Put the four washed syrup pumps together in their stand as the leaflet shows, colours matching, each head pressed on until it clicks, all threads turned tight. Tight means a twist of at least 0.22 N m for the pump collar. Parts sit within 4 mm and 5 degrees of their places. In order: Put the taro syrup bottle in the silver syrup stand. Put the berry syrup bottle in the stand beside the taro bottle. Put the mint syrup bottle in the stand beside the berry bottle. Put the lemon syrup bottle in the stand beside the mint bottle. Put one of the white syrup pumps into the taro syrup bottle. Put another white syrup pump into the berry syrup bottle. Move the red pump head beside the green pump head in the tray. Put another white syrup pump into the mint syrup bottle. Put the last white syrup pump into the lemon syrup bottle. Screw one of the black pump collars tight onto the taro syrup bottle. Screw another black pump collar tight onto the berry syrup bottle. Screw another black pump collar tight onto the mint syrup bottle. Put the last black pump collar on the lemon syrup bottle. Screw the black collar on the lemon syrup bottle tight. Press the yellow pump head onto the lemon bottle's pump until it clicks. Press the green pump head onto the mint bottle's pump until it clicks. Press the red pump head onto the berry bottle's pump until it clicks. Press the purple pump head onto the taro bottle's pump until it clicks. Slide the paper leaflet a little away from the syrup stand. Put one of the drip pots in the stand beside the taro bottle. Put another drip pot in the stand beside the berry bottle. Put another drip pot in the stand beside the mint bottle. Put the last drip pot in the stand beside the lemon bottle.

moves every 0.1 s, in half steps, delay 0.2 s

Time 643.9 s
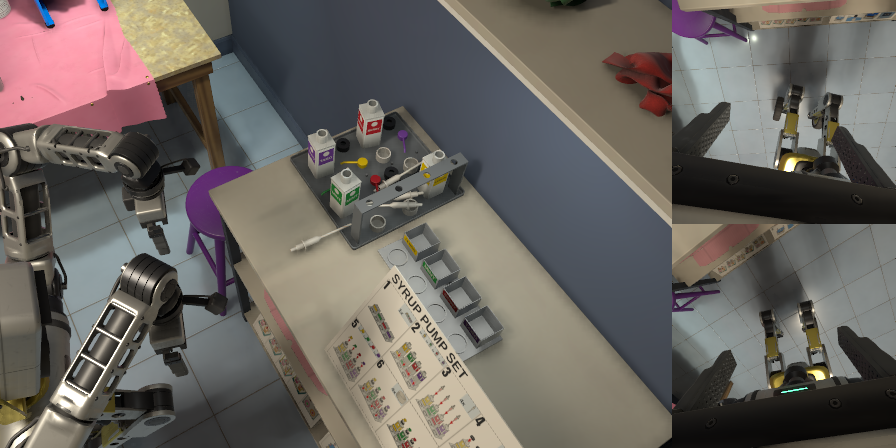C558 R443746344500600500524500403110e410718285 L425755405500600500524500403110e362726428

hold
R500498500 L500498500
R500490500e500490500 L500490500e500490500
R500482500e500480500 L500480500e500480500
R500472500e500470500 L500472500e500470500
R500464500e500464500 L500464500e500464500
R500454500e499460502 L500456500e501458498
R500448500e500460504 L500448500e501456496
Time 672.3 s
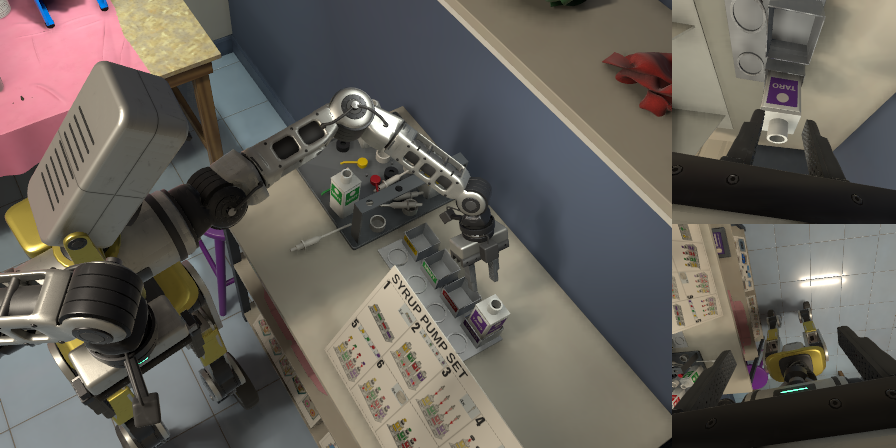C558 R452683306500600500421500438110e385654312 L589787396525587458590495542042e515716447

L447492621520538488500
L447494621523546485500
L447494621527554482500
L447494619529560483500
L449494616531562484500
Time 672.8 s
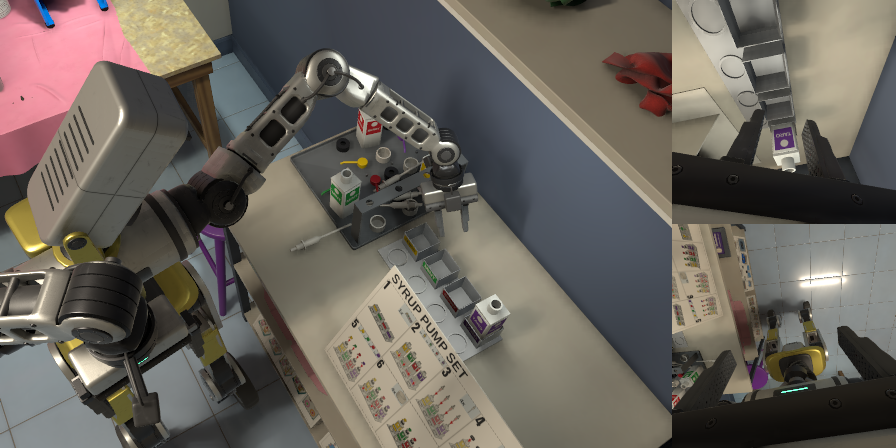C558 R452683306500600500421500438110e385654312 L575785428523591466597478508042e502700455

L452494610532564485500
L452494606531566487500
L454492607531566489500
L453492609531566491500
L450492614531566493500
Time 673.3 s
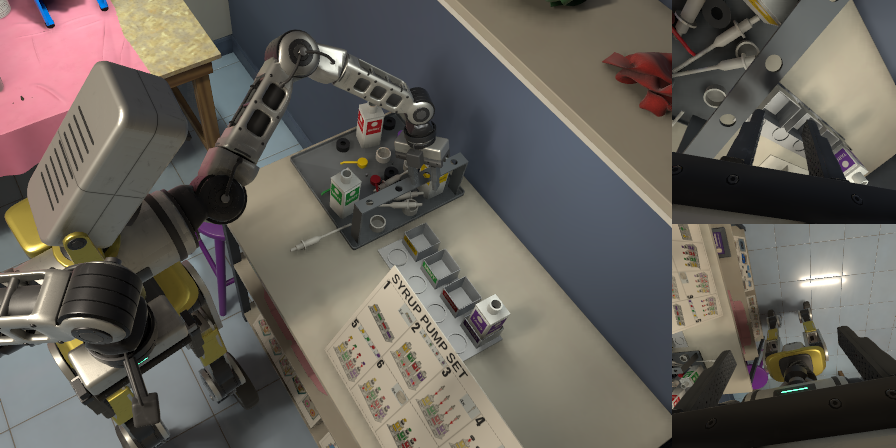C558 R452683306500600500421500438110e385654312 L562783457521596479580471447042e487697464

L448492617530564495500
L447492621527558496500
L447492621523552499500
L447492621520546501500
L449492620515538501500e484526510
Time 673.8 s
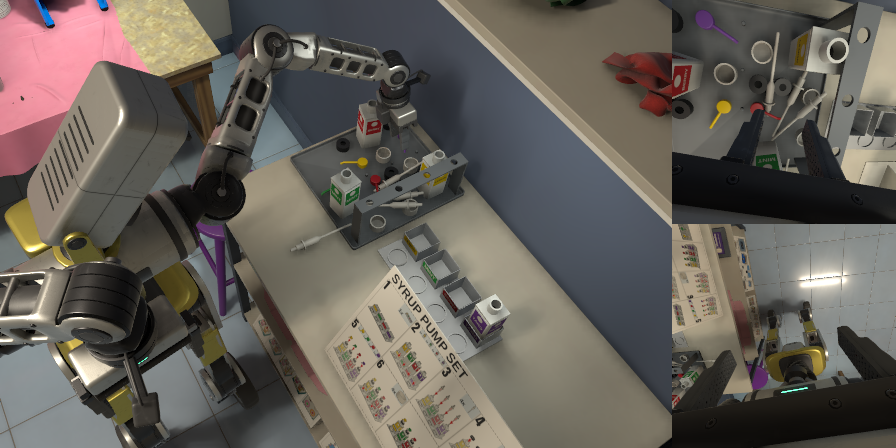C558 R452683306500600500421500438110e385654312 L548781489519598493536487408042e475701470

L451492612513530500500
L456492599511522501500
L464494578508516502500
L477498558506510501500
L490510533
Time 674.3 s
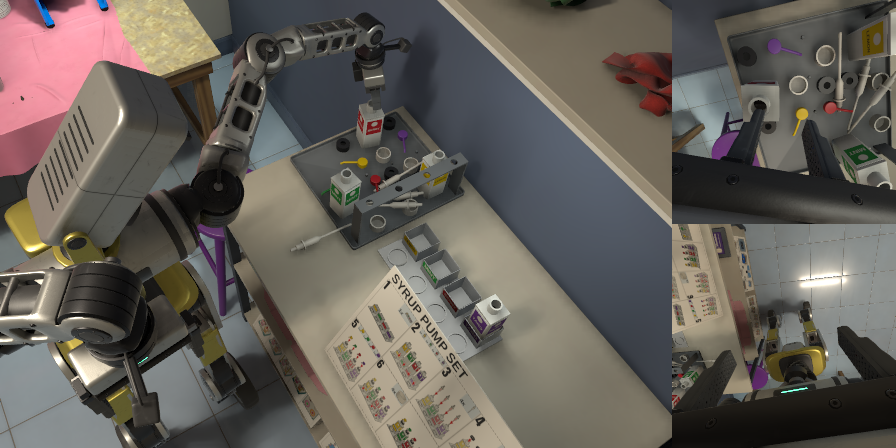C558 R452682306500600500421500438110e385654312 L535778518518598499508498400042e471709473

L500524513502502501500
L504520502
hold
L500500500
hold
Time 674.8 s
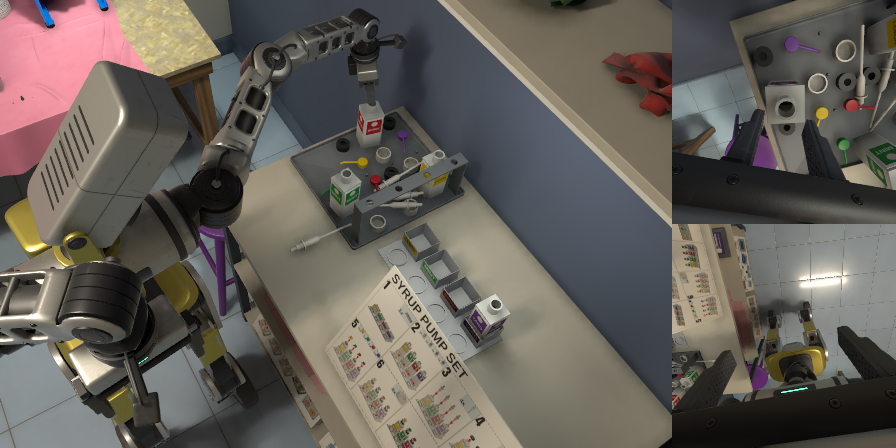C558 R452682306500600500421500438110e385654312 L533782524517599501504500400042e474714473

L502502501
L505514498
L506528497500498500500
L509540496
L508544497
L509538500
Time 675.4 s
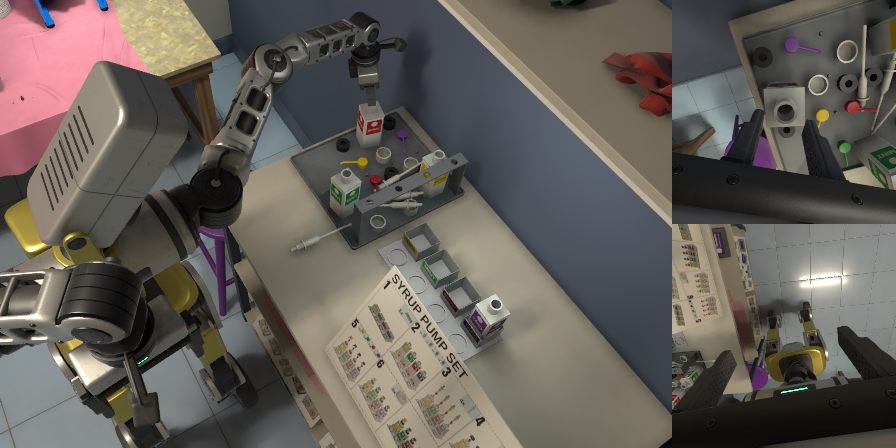C558 R452683306500600500421500438110e385654312 L534785524517599501504500400042e474716473

L506530501
L503518499
hold
hold
hold
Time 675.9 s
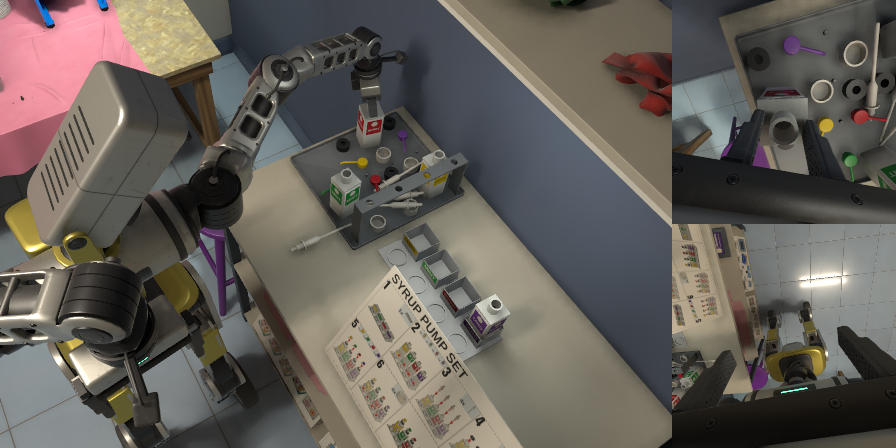C558 R452683306500600500421500438110e385654312 L536794523517599501505500400042e477722473

L500500500500500500460
L500500500500500500460
L500500500500500500490
L500500500500500500490
L500500500500500500490
hold
L500498500
L499486502
L500468500
